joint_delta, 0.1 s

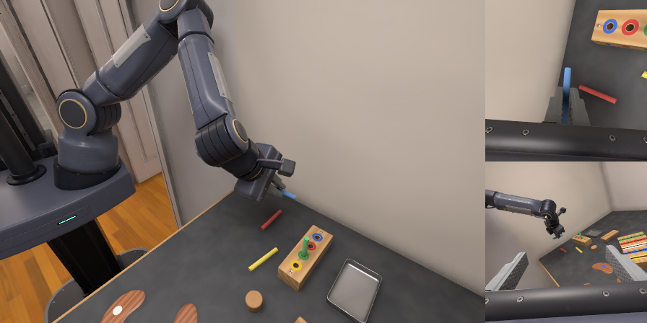R joints 5 22 -5 129 87 67 43, 405 -47 262, 30 95 -7, 90 -31 -30, 110. L joints 44 38 38 99 90 -75 51, 464 482 110, 2 62 -78, 29 -76 -59, 9. Torso joints 542. Camera 764 167 483, -67 48 -56, 60 80 -3

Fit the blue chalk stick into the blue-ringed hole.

R499498500500500500502500 L496501501504464515318491 T499
